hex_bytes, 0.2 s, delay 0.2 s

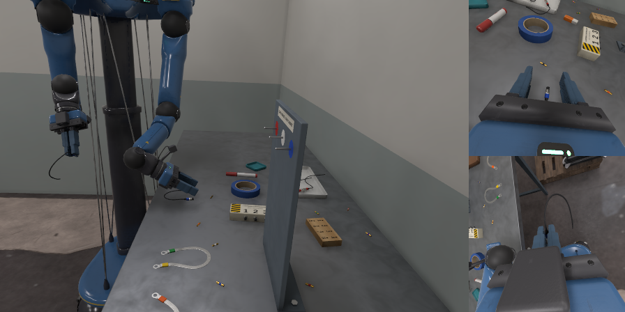R -485 322 866, 25 81 -52, -97 23 -10, 9. L -124 472 961, 86 50 12, 14 0 -99, 56. Base. Camera 520, 2 34 94, 100 -5 0

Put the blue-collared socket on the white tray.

800800800800800800FFF77C8377D87CB7FA815B44800800800
